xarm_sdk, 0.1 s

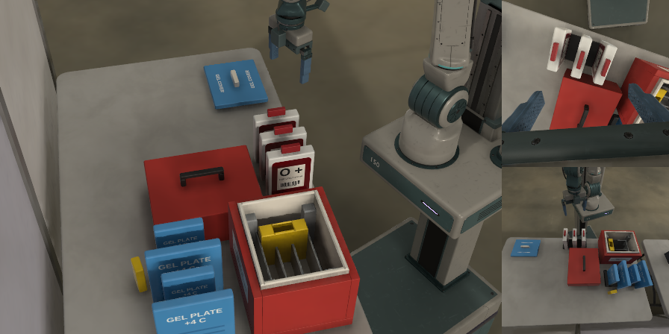R 323 -253 396, 0 0 -100, 0 100 0, 110. Base. Camera 1174 808 1391, -41 -58 -70, -82 58 -1
arm.set_servo_cartesian([323.5, -253.5, 395.6, -180.0, 0.0, -180.0])
arm.set_gripper_position(850)
base.move(0.0, 0.0, 0.0)

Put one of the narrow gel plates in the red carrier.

arm.set_servo_cartesian([324.1, -253.7, 395.3, -180.0, 0.0, -180.0])
base.move(-7.8, -0.2, 2.9)
